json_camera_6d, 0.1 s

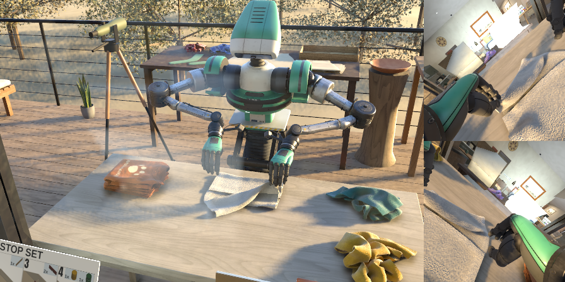R 16 119 1637, -4 99 14, -15 13 -98, 22, tips 12 28 121, 25 64 129, 3 65 126, -13 66 122, -28 68 110. L 240 160 1569, -14 98 14, 47 -6 88, 0, tips 14 -39 124, 22 -51 126, 3 -48 126, -12 -47 122, -27 -49 109. Base. Camera 1733, -4 -89 -45
{"right": {"position": [0.016, 0.119, 1.637], "rotation": [0.989, 0.056, -0.139, -0.145, 0.130, -0.981], "gripper": 0.022, "thumb": [0.012, 0.028, 0.121], "index": [0.025, 0.064, 0.129], "middle": [0.003, 0.065, 0.126], "ring": [-0.013, 0.066, 0.122], "little": [-0.028, 0.068, 0.110]}, "left": {"position": [0.240, 0.160, 1.569], "rotation": [-0.869, -0.196, 0.454, 0.473, -0.060, 0.879], "gripper": 0.000, "thumb": [0.014, -0.039, 0.124], "index": [0.022, -0.051, 0.126], "middle": [0.003, -0.048, 0.126], "ring": [-0.012, -0.047, 0.122], "little": [-0.027, -0.049, 0.109]}, "base": [0.000, 0.000, 0.000]}

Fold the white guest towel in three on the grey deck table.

{"right": {"position": [0.014, 0.123, 1.609], "rotation": [1.000, 0.010, -0.024, -0.025, 0.195, -0.980], "gripper": 0.038, "thumb": [0.012, 0.020, 0.123], "index": [0.024, 0.074, 0.128], "middle": [0.004, 0.072, 0.125], "ring": [-0.013, 0.072, 0.122], "little": [-0.027, 0.074, 0.109]}, "left": {"position": [0.240, 0.161, 1.569], "rotation": [-0.869, -0.196, 0.454, 0.473, -0.060, 0.879], "gripper": 0.000, "thumb": [0.021, -0.077, 0.103], "index": [0.018, -0.026, 0.113], "middle": [0.006, -0.036, 0.118], "ring": [-0.012, -0.047, 0.122], "little": [-0.027, -0.049, 0.109]}, "base": [0.000, 0.000, 0.000]}
